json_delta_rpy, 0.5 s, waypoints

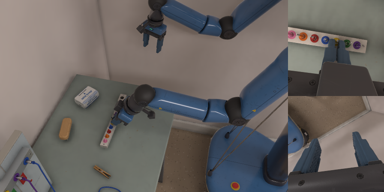R 606 -112 119, 8 4 -100, 94 -33 6, 60. L 660 274 39, 55 -1 -83, -1 -100 0, 6. Camera 357 895 955, 19 -63 -75, -97 -26 -2

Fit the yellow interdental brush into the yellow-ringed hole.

{"right": {"position": {"x": -0.1, "y": 0.0, "z": 0.0}}, "left": {"position": {"x": 0.5, "y": -0.2, "z": -9.5}, "rotation": {"roll": 0.0, "pitch": 0.1, "yaw": -0.1}, "grip": 0.21}}
